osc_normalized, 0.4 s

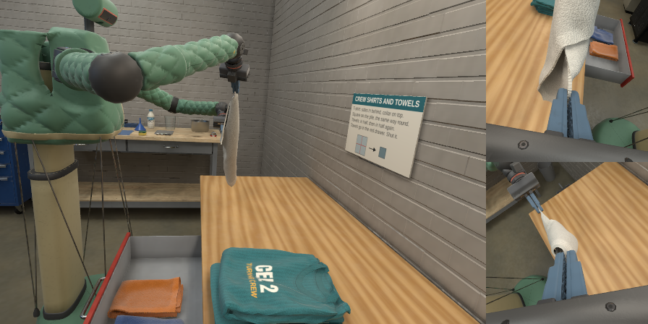R 696 -208 1379, 18 65 -74, 93 -36 -8, 2. L 683 103 1139, 0 -81 -58, -100 0 0, 3. Base. Camera 542 -1461 1387, 16 96 -24, 99 -14 7

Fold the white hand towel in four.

[-0.175, -0.049, -0.243, 0.253, 0.150, -0.141, 1.00, -0.149, 0.170, 0.078, 0.229, -0.001, 0.001, 0.97, 0.000, 0.000, 0.000]
